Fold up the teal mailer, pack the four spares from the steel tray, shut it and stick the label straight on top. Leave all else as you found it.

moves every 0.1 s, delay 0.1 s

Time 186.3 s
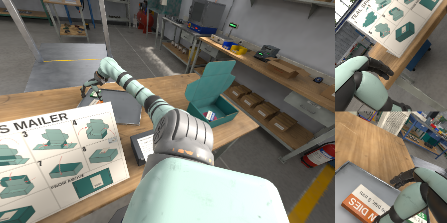C545 R417620378498598479401500512074t513496605i518582606m503583605e501594348 L400615187494598520526521406061t512498604i517424605m504423606e454567100 E424542

R501511495499502501500t500504500i500495500m500495500
R501512496499502500500t500505500i500495500m500495500
R501514498t500505500i500495500m500495500
R501514499t500505500i500495500m500495500
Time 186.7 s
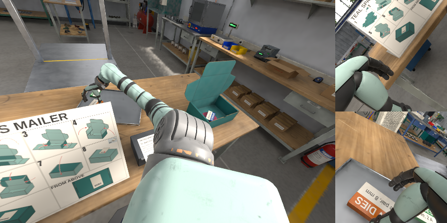C545 R417626377497597478401500515062t513502605i518576605m504577605e502597346 L400615187494598520526521406061t512498604i517424605m504423606e453567100 E424542

R501514499t500505500i500495500m500495500
R501510500t500505500i500495500m500495500
R501504500t500505500i500495500m500495500
Rt500499500i500495500m500495500
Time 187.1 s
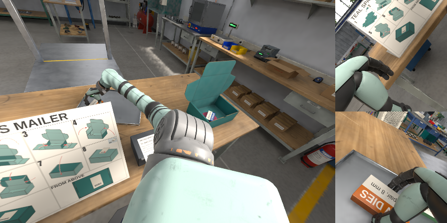C545 R417631377497597478401500515051t513507604i518570605m504571605e502599345 L400615187494598520526521406061t512498604i517424605m504423606e453567100 E424542

Ri500500499m500495500
Rt500505500i500498500m500499500
Rt500515499i500494499m500499499
Rt501522498i500488499m500496499
Rm500495499
Rt501521497i499486498m500492499
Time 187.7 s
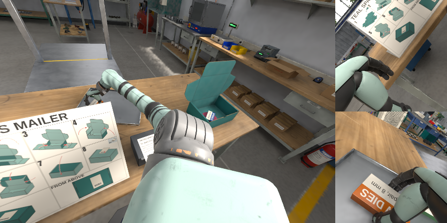C545 R417631377497597478401500515047t513509605i517568605m503568605e502599345 L400615187494598520526521406061t512498604i517424605m504423606e453567101 E424542

hold
Rm500493499
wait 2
R501488500
R504477499
R521474496501500500500
R541476494
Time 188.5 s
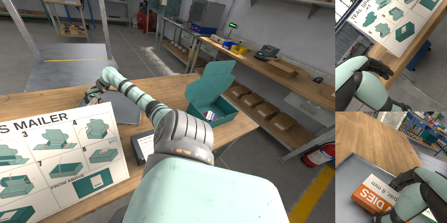C545 R419626376497598478401500515047t513509605i517568605m503568605e507597347 L400615187494598520526521406061t512498604i517424605m504423606e454567100 E424542

R551480493501500500500e548501502
R553485493501499500500
R554490494501499500500
R554492494501500499500
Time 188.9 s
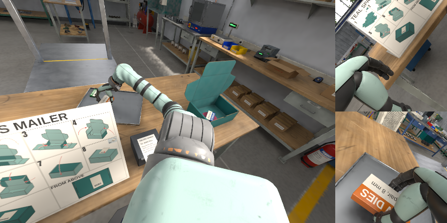C545 R440619374496598481401499515047t513509605i517568605m503568605e529597346 L400614187494598520526521406061t512498604i517424605m504423606e453567100 E424542

R554492494501500499500e546498489
R554493495e543499485
R555494495501499499500e542498482
R555494495e541497479
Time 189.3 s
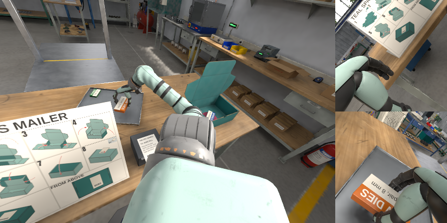C545 R464616371497599483401499515047t513509605i517568605m503568605e549596339 L400614187494598520526521406061t512498604i517424605m504423606e453567100 E424542

R555496495501500499500
R555496495501500499500
R555496495501499499500
R555497495501499499500e531497471
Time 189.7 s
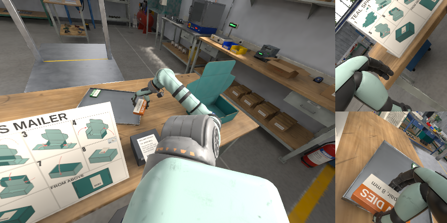C545 R488615369497599486401499515047t513509605i517568605m503568605e566594327 L400615187494598520526521406061t512498604i517424605m504423606e453568101 E424542

R555497495501500499500
R555496495501500499500
R555495494501501499500
R554492494500502500500e523490470
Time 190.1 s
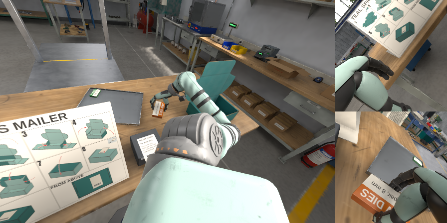C545 R512614367498599488401499515047t513509605i517568605m503568605e578591314 L400614187494598520526521406061t512498604i517424605m504423606e453568101 E424542

R554487494499503500500e521486473
R553484495498505500500e520483475
R553483499498506500500
R554485503498506500500
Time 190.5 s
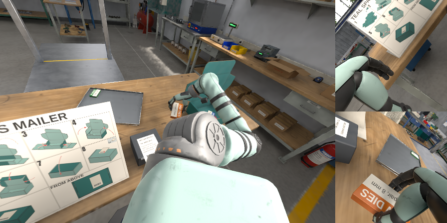C545 R534609364496599487402499521047t513509605i517568605m503568605e586585303 L400614187494598520526521406061t512498604i517424605m504423606e453567101 E424542

R553487510498506500500
R552490516498506500500e506483502
R550492520498507500500e502487509
R548495522498507500500e497494515
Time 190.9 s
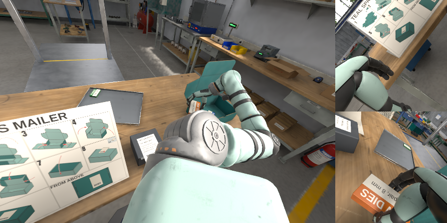C545 R557604369494599484404499530047t513509605i517568605m503568605e589577303 L400614187494598520526521406061t512498604i517424605m504423606e453568101 E424542

R545498520498506500500e496494517
R542501517498506500500e497491517
R540507514499506499500e495494517
R537516512499507499500
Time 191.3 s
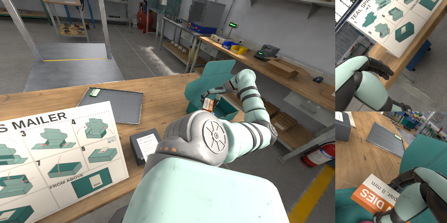C545 R577604377491598482408499538047t513509605i517568605m503568605e587574311 L400614187494598520526521406061t512498604i517424605m504423606e453567100 E424542

R526528508498507500500
R514534503499506500500
R506527501
R502518500500501499500
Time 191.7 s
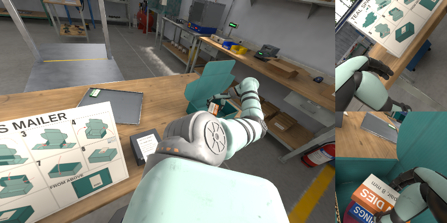C545 R586617380488597480412499547047t513509605i517568605m503568605e583579315 L400614187494598520526521406061t512498604i517424605m504423606e452568100 E424542

R500513499
R500511499
R500506499
hold
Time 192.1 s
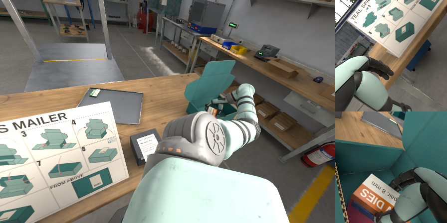C545 R586624380489597480412499547047t513509605i517568605m503568605e582581316 L400614187494598520526521406061t512498604i517424605m504423606e453567101 E424542

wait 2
Rt501510499i500493499m500497499
Rt499500500i500499500m500499500
Rt500499500i500501500m500501500
Rt500499500i500502500m500502500
R500498500t500499500i500502500m500503500
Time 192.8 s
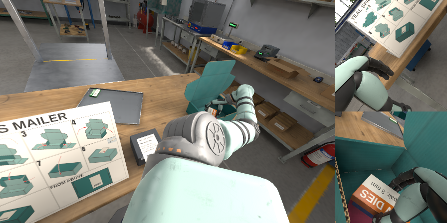C545 R586624380489597480412500547050t512506605i517569605m503569605e582581316 L400614187494598520526521406061t512498604i517424605m504423606e453567101 E424542

Rt500498500i500503500m500503500
Rt500492500i500509500m500508500
Ri500509500m500508500
Rt500495500
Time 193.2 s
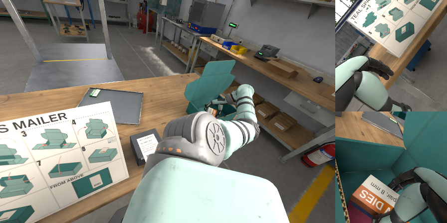C545 R586624380489597480412500547062t512501605i517576605m503576605e582581316 L400614187494598520526521406061t512498604i517424605m504423606e453567101 E424542

Rt500499500
hold
hold
R500494499
R500484499
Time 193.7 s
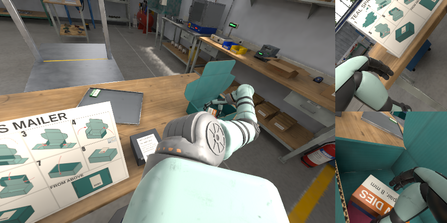C545 R586623380489597480412500547068t512499605i518579605m503579605e582581316 L400614187494598520526521406061t512498604i517424605m504423606e453567101 E424542

R498471499501499499500
R492459497503496499500
R481459493504493499500
R466469487504492499500e508500481
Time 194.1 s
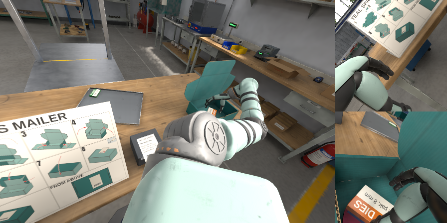C545 R583610380492598483410500543068t512499605i517579605m503579605e587575311 L400614187494598520526521406061t512498604i517424605m504423606e452567101 E424542

R455482483504493500500
R451492480504493500500
R451499479504493500500
R452503477504493501500e496520486
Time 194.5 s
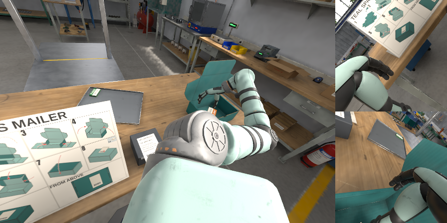C545 R564603372496599489406500533068t512499605i517579605m503579605e589580302 L400614187494598520526521406061t512498604i517424605m504423606e453567101 E424542

R451505479503494501500e493522490
R450507484503494500500e490522497
R449511490503494500500e487522505
R448513496503494500500e483522513
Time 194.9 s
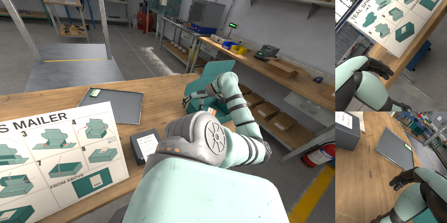C545 R542607365498600494403500524068t512499605i517579605m503579605e584590301 L400614187494598520526521406061t512498604i517424605m504423606e453568101 E424542

R448514501503494500500e480522518
R450514506504494500500e477521521
R451511510504495500500e474520525
R451505514504497500500e472515530
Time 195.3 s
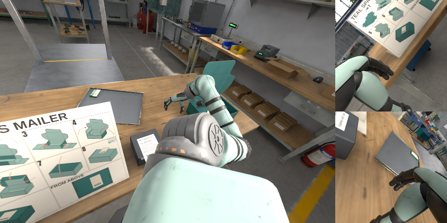C545 R519613366500600499401500515068t512499605i517579605m503579605e574599310 L400615187494598520526521406061t512498604i517424605m504423606e453568101 E424542

R450500517505498500500e471510532
R450499518505498500500e469508532
R451499518504498501500e466508530
R451499518504499501500e464507528
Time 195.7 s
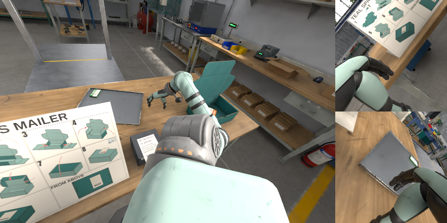C545 R497615374501600505401500511068t512499605i517579605m503579605e561602324 L400615187494598520526521406061t512498604i517424605m504423606e453568101 E424542

R450499518505499500500e462505526
R451499517505498500500e460504524
R451499517505498501500e459503521
R451499518505499501500e458502519
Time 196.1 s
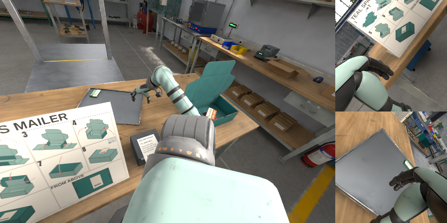C545 R475615382501599511400500509068t512499605i517579605m503579605e544604336 L400615187494598520526521406061t512498604i517424605m504423606e453568101 E424542

R451500518505499500500e456500517
R450500517505499500500e455499514
R450499517505499501500e454497512
R451499517505498501500e453495509
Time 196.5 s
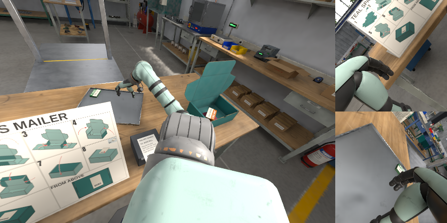C545 R453616391501599517400500507068t512499605i517579605m503579605e524602343 L400614187494598520526521406061t512498604i517424605m504423606e453567100 E424542

R451500517505498501500
R451501517505499500500
R451501516505499500500
R450501516506498501500
